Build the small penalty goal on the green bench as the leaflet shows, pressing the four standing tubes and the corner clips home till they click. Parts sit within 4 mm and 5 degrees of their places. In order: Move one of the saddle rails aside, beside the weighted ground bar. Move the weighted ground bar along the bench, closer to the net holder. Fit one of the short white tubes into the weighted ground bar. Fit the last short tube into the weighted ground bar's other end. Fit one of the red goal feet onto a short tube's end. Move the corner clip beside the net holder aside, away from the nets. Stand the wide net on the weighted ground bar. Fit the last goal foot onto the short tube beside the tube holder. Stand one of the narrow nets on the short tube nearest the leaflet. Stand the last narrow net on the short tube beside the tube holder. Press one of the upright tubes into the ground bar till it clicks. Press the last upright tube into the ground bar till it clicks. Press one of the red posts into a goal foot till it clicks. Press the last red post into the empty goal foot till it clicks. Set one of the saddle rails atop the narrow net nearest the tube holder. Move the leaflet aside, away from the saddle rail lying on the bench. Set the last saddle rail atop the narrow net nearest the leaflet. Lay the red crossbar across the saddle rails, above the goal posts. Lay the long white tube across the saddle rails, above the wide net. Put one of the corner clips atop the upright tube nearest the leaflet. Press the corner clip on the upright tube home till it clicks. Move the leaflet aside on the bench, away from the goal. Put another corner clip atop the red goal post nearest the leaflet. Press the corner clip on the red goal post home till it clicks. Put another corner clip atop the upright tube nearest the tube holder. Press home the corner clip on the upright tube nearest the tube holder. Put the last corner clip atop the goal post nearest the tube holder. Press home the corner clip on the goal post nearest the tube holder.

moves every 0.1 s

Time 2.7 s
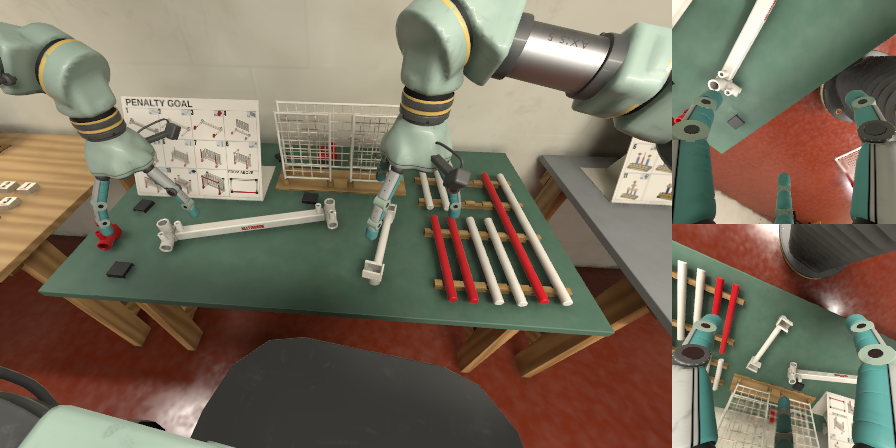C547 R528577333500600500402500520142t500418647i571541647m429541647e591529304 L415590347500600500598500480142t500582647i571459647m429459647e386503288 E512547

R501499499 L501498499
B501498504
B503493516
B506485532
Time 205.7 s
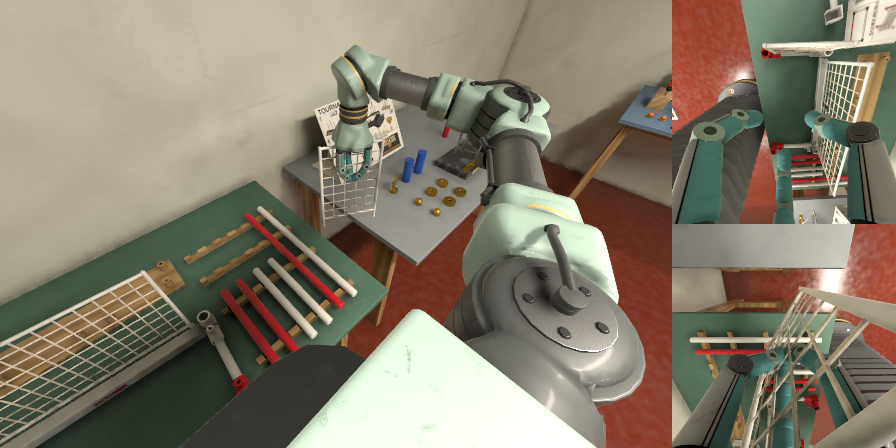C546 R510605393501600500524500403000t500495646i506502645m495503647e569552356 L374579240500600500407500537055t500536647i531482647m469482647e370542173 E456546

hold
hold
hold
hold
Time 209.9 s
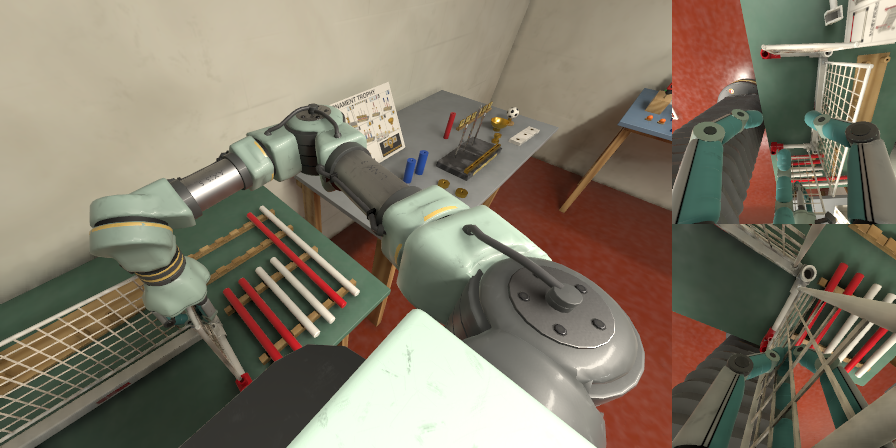C546 R440620307499600500578501563000t500495646i506502645m495503647e495557351 L376579241500600500407500537055t500536647i531482647m469482647e372542174 E456546

R502502501
R503504501
R503505501
R502506501
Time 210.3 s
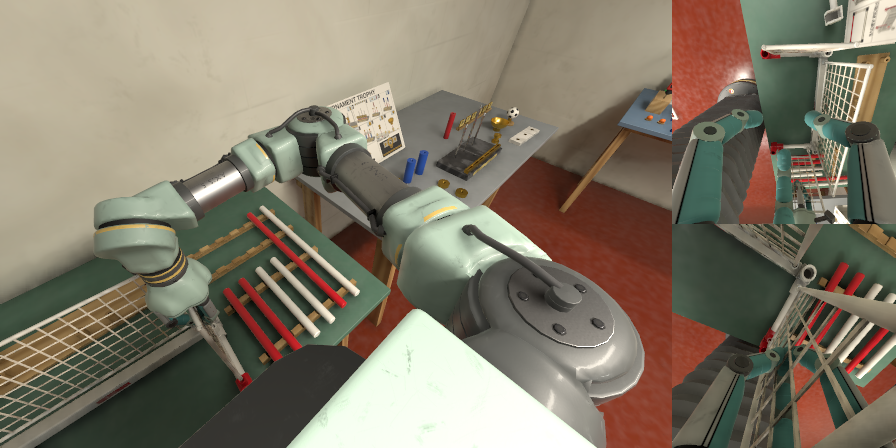C546 R440622308499600500578501563000t500495646i506502645m495503647e495558351 L376579241500600500407500537055t500536647i531482647m469482647e372542175 E456546

R502506500
R502506500
R502506500
R501506500
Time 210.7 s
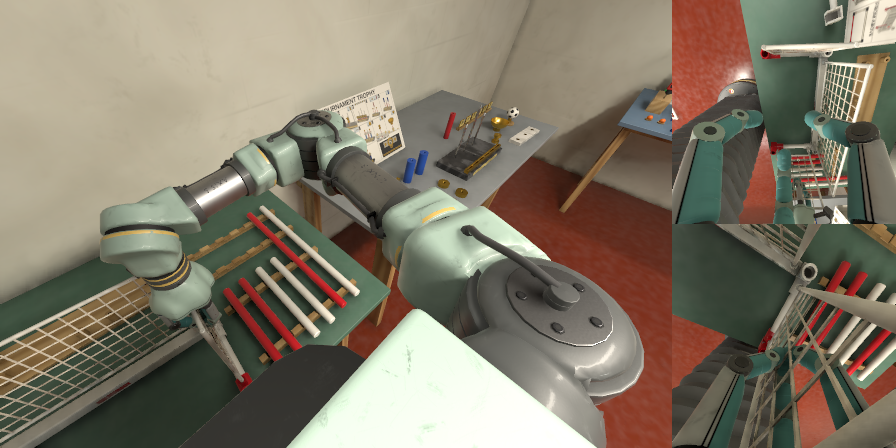C546 R440625308499600500578501563000t500495646i506502645m495502647e496559351 L376579241500600500407500537055t500536647i531482647m469482647e372542174 E456546

R501506500
R501505500
R502505500
R502505500
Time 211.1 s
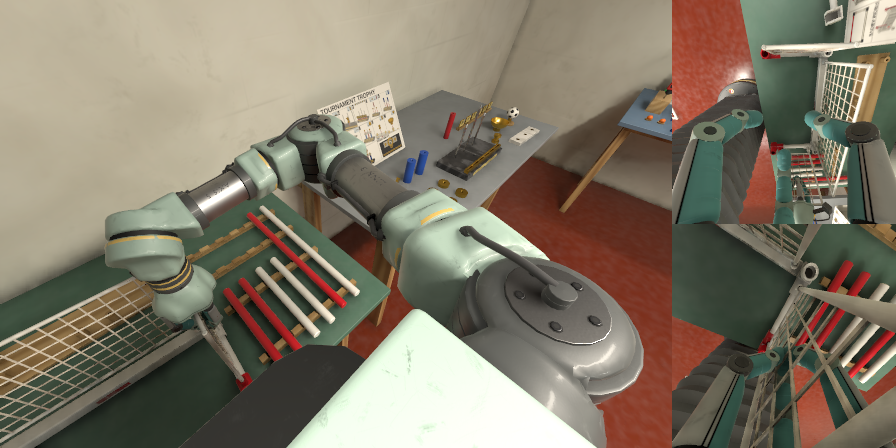C546 R440627308499600500578501563000t500495646i506502645m495502647e496561351 L376579241500600500407500537055t500536647i531482647m469482647e372542174 E456546

R502506500
R501505500
hold
hold
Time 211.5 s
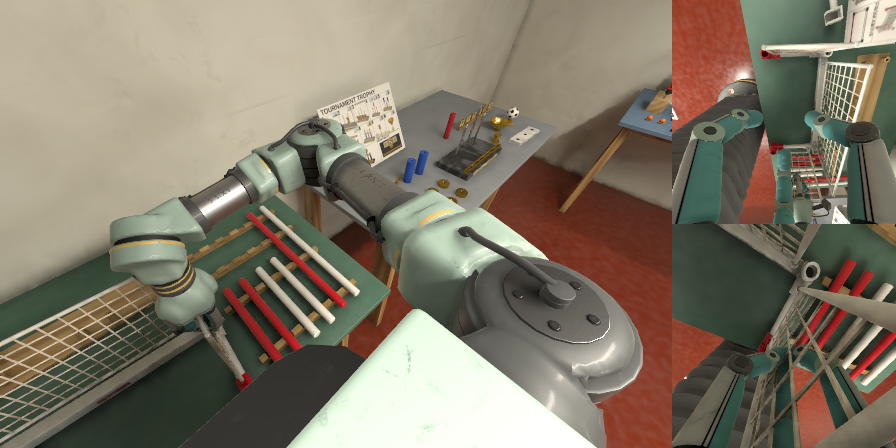C546 R440629308499600500578501563000t500495646i506502645m495503647e496562351 L376579241500600500407500537055t500536647i531482647m469482647e372542174 E456546

hold
E502500
E517500
E545500
E580500
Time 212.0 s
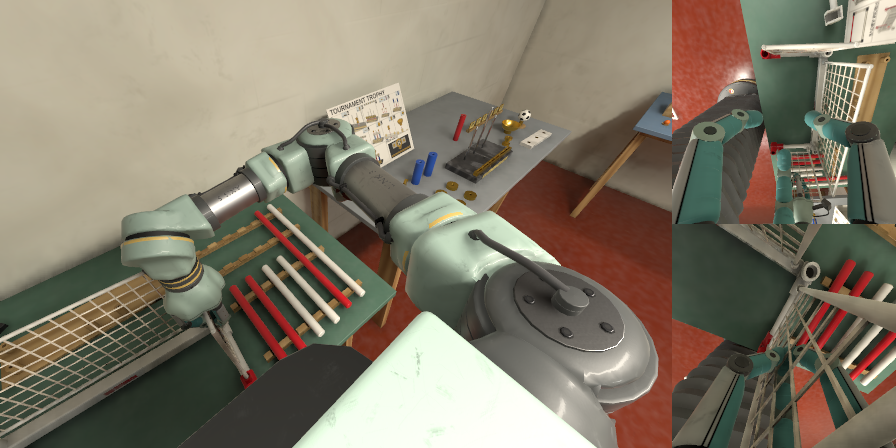C546 R445629311499600500582501558000t500495646i506502645m495503647e503562351 L377579248500600500410500543055t500536647i531482647m469482647e368542182 E459546

E611500
E630500
Ri477488481m526486478 E635500
Rt500519486m525486478 E624500
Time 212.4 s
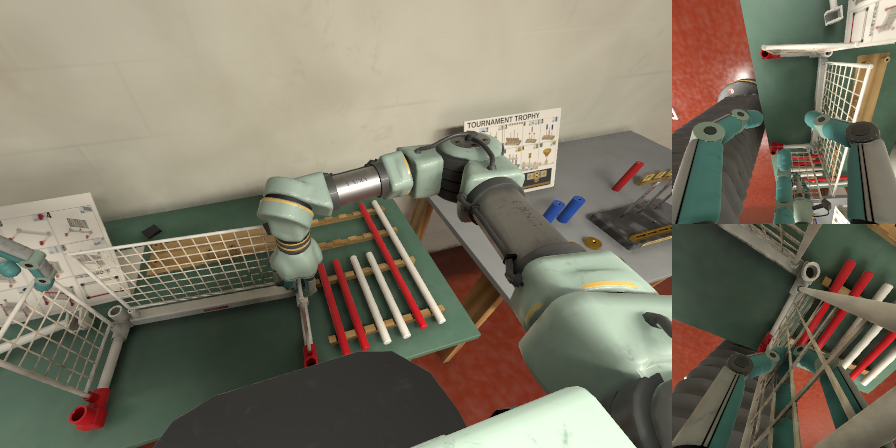C546 R483629327499600500598501519000t500495646i506502645m495503647e552562340 L395579298500600500435500576055t500536647i531482647m469482647e361542241 E484546

Ri478489481m525487478 E599500
Rt500518487 E562500
R501498498t500517487i479490482m524488479
Rt500516487i479491482
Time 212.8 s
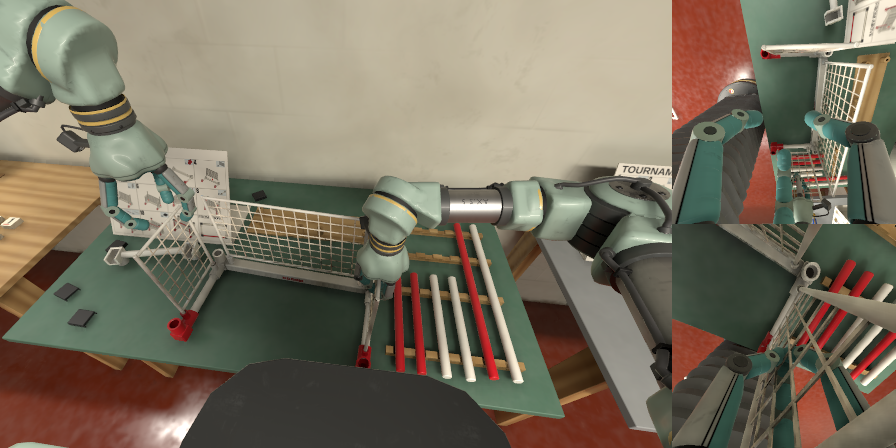C546 R523629326499600501598501479000t500495645i505502644m495503646e592562310 L431579334500600500471500596055t500536647i531482647m469482647e377542296 E507546

Ri480491483m523489480
Rt500515488i480492483m523490480
R501499499t500514488i481493484m522491481
hold
Rt500513489i482494485m521492483
Rt500503494i491499492m511498490
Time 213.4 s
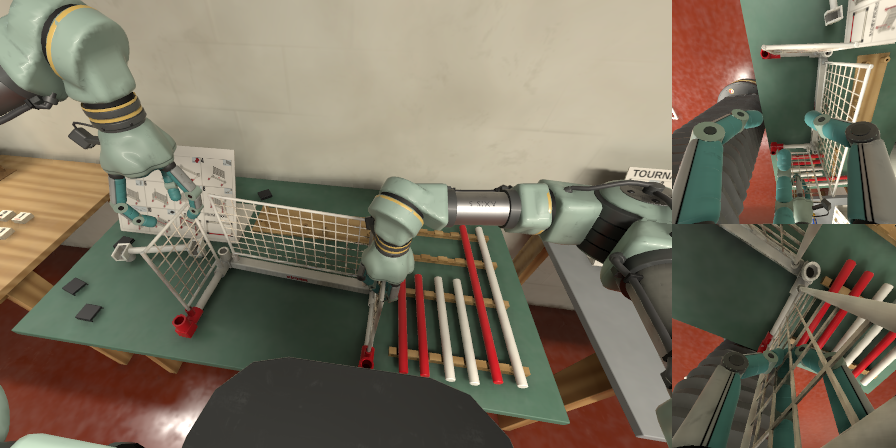C546 R525629326499600501597501477000t500495643i506503643m496502644e593562309 L433579335500600500472500596055t500536647i531482647m469482647e378542298 E508546

Rt500482501i511511502m489511501
Rt500471503i527520505m472520504
Rt500468504i529519505m470520505
Rt500480502i520511503m478512503
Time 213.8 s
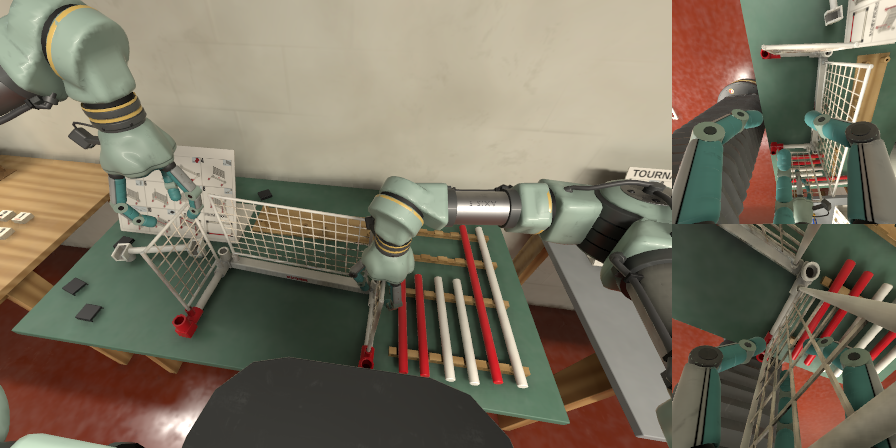C546 R525629326499600501597501477056t500464645i530521647m471521647e593562309 L433579335500600500472500596055t500536647i531482647m469482647e378542298 E508546

Rt500492501m491504501
Rt500500501i501499500m498499500
hold
Rt500502500i499498499m501498499
Ri499498500m501498499
Rt500501500i499498500
Rt500501500i499499500m501499500
Ri499499500m501499500
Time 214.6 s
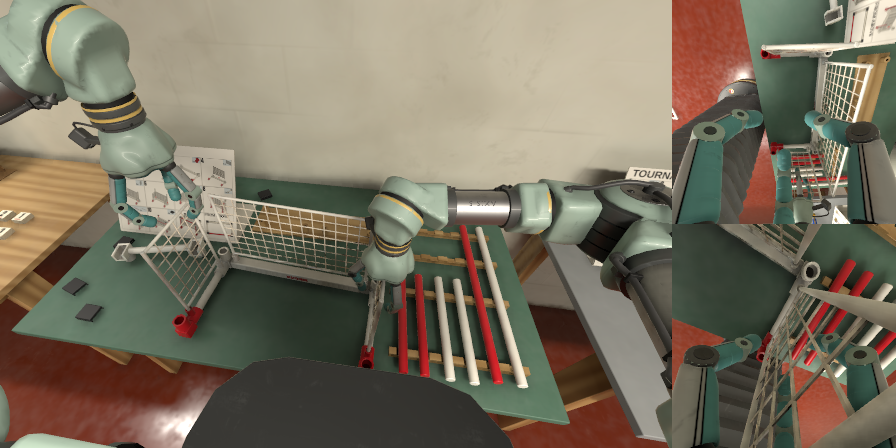C546 R525629326499600501597501477059t500463646i532519647m468519647e593562309 L433579335500600500472500596055t500536647i531482647m469482647e378542298 E508546

Rt500501500i499499500
hold
Ri499499500m501499500
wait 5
R501498499
R502490499
R503480498
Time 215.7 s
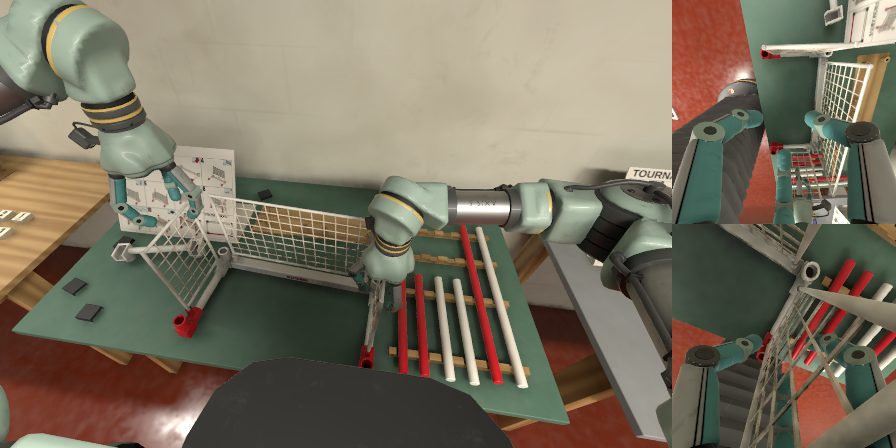C546 R525628326499600501597501477057t500463646i531518647m469518647e593562309 L433579335500600500472500596055t500536647i531482647m469482647e378542298 E508546

R503468498500500500500
R503460498
R502453499
R502450499
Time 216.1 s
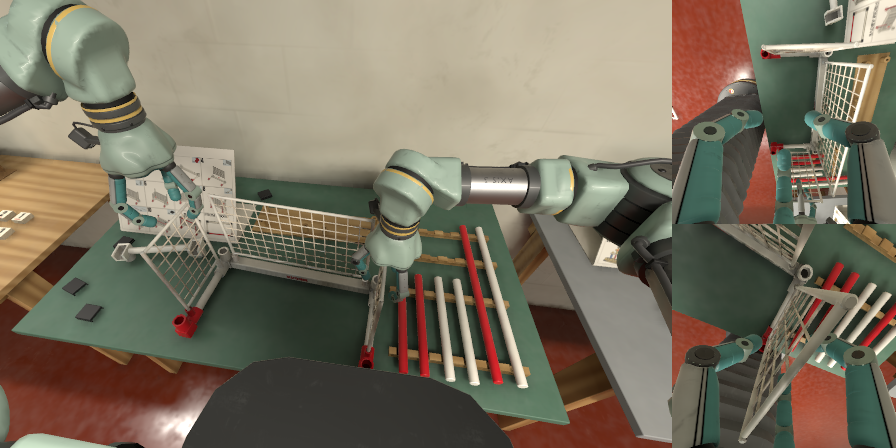C546 R526616326499600501597501477056t500463646i531518647m469518647e594553309 L433579335500600500472500596055t500536647i531482647m469482647e377542298 E508546

R503448499e502470498
R507450498
R522468499499499500500
R540492500500498500500
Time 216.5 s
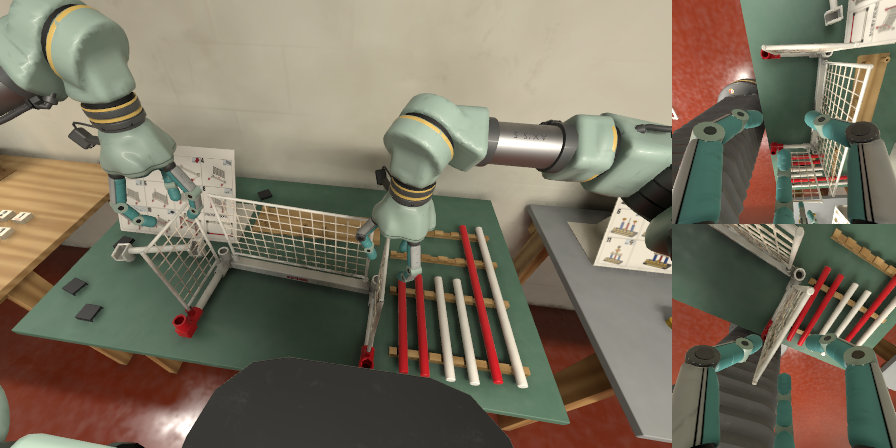C546 R528599326499600501597501478056t500463646i531518647m469518647e597543307 L433579335500600500472500596055t500536647i531482647m469482647e378542298 E508546

R553521500
R556538500500498500500
R553549500499498500500
R548553500
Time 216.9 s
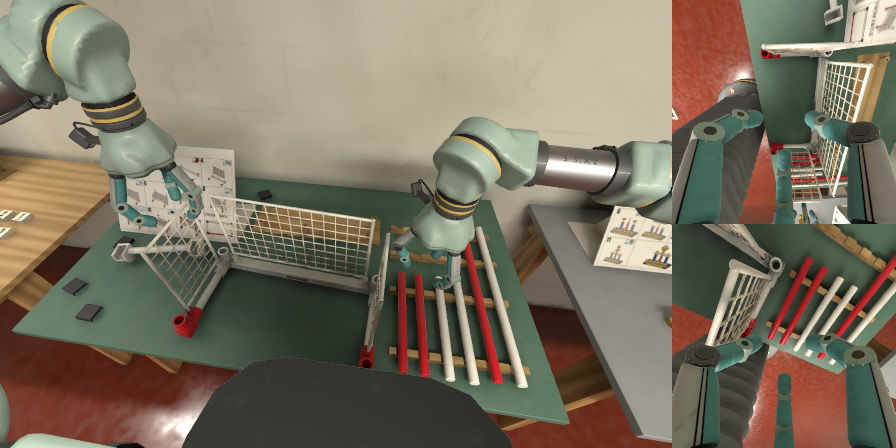C546 R546610326499600500598501480056t500463646i531518647m469518647e611549299 L433579335500600500472500596055t500536647i531482647m469482647e377542298 E508546

R542555500500498499500
R538556500501498499500
R533557499501497499500
R530558499
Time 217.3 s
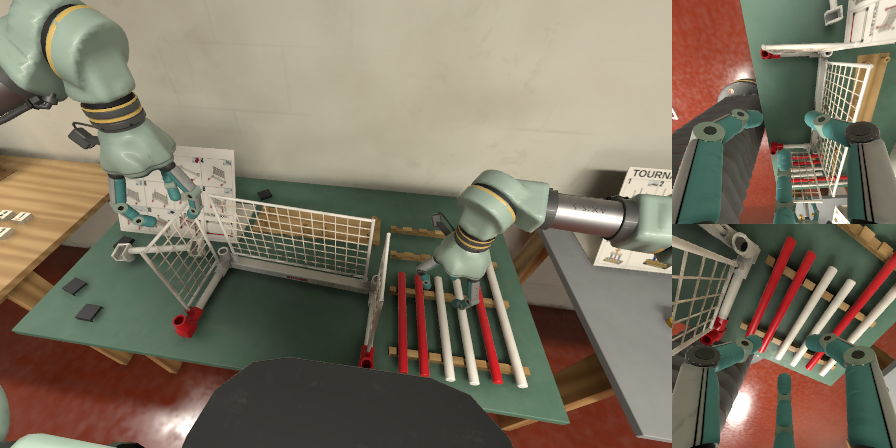C546 R560630327500600500598500483056t500463646i531518647m469518647e620559291 L433579335500600500472500596055t500536647i531482647m469482647e377542298 E508546

R528559499500498500500
R526557500
R522550499500498500500
R517540500
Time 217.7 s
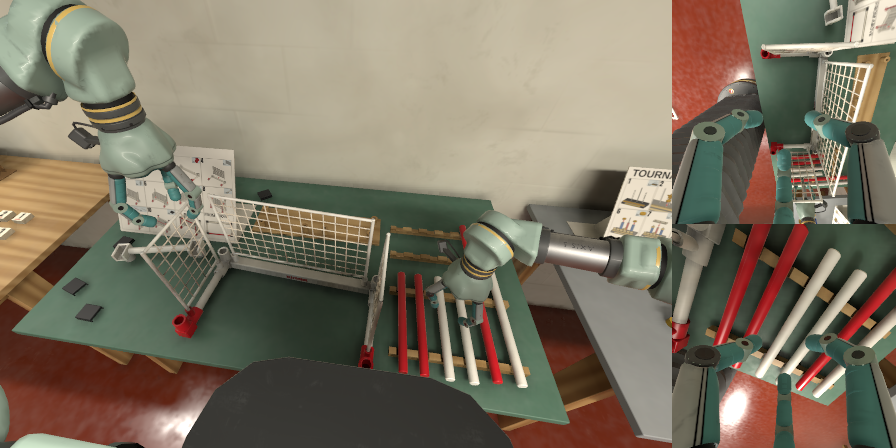C546 R569651327500600499599500485056t500463646i531518647m469518647e622570286 L432579335500600500472500596055t500536647i531482647m469482647e377542298 E508546

R510525499
hold
hold
hold
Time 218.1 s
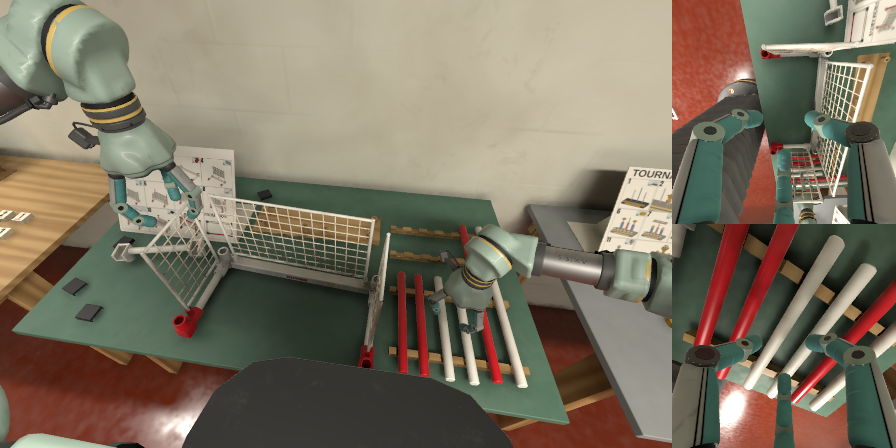C546 R572657327500600499599500486056t500463646i531518647m469518647e622574285 L433579335500600500472500596055t500536647i531482647m469482647e377542298 E508546

hold
hold
R500507499t500504501i495497500m504497500
R500516499
R500525498501500500500t500505500m504497500
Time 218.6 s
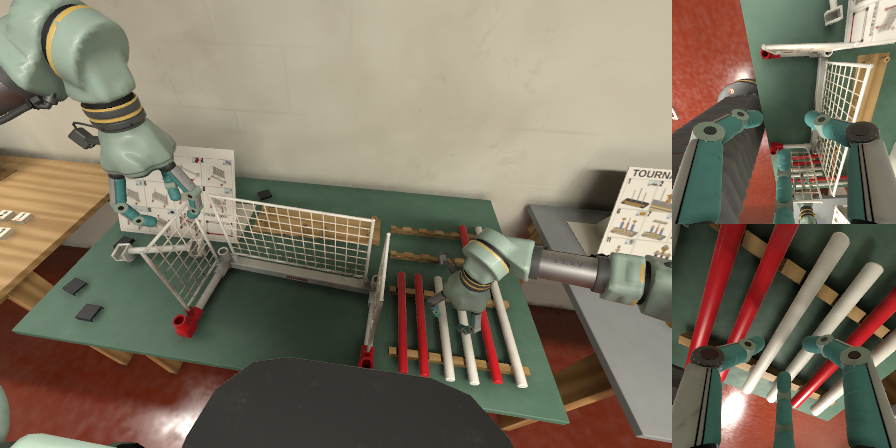C546 R572661327500600500599500486049t500467647i527516647m472516647e622575285 L433579335500600500472500596055t500536647i531482647m469482647e377542298 E508546

R500527498i496498499m504497499
R500526498t500509497i489494496m511494496
R500521499t500501500i500499500m501500500
R500513499i502501501m498501501
